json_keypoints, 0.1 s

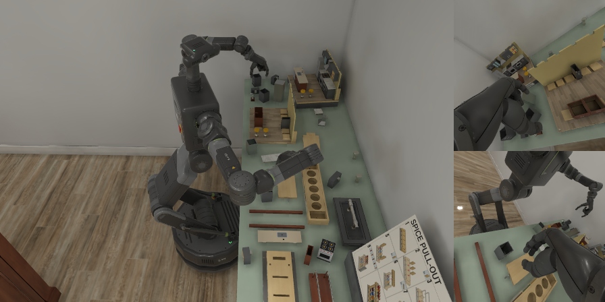R 283 -386 1032, -2 6 -100, -31 95 6, 14, tips 15 33 124, 24 62 126, 6 62 125, -10 40 65, -21 39 59. L 437 332 1071, 0 0 -100, -99 17 0, 48, tips 15 -3 124, 15 -90 125, 6 -44 74, -10 -40 66, -21 -39 59. Base. Camera -201 -1276 2124, 18 70 -69, 96 -29 -3
{"right": {"points": [286.4, -393.3, 1151.9, 288.6, -402.5, 1031.1, 278.3, -370.4, 1033.2], "thumb": [15.4, 33.2, 123.9], "index": [23.6, 61.7, 125.5], "middle": [6.1, 62.4, 124.9], "ring": [-9.8, 40.1, 65.4], "little": [-21.3, 39.5, 59.2]}, "left": {"points": [437.0, 332.1, 1191.4, 403.3, 337.8, 1071.4, 470.7, 326.2, 1071.4], "thumb": [14.8, -3.5, 124.4], "index": [14.8, -89.9, 125.4], "middle": [6.3, -43.6, 74.1], "ring": [-9.8, -40.1, 66.3], "little": [-21.5, -38.9, 59.4]}, "base": [0.0, 0.0, 0.000]}

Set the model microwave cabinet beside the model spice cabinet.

{"right": {"points": [280.7, -379.5, 1118.1, 286.8, -387.7, 997.1, 265.3, -356.8, 999.8], "thumb": [15.2, 30.2, 124.7], "index": [23.7, 63.0, 125.9], "middle": [6.1, 63.9, 125.3], "ring": [-9.8, 40.2, 65.6], "little": [-21.1, 39.5, 59.5]}, "left": {"points": [437.2, 332.2, 1191.2, 403.6, 337.9, 1071.2, 470.9, 326.3, 1071.2], "thumb": [15.2, -3.2, 124.4], "index": [14.9, -90.1, 125.4], "middle": [6.3, -43.3, 73.5], "little": [-21.3, -38.9, 59.5]}, "base": [-0.1, 0.2, 0.000]}
